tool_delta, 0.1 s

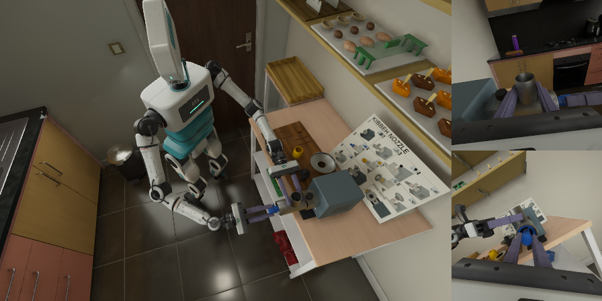R 107 966 328, 98 -1 21, 17 62 -76, 27. L 212 910 349, 24 26 -93, -97 2 -24, 48. Base. Camera 1075, -8 82 57, 100 10 0

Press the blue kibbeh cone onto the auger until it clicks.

R500498500501501500473 L500503501499500498490 B500500500
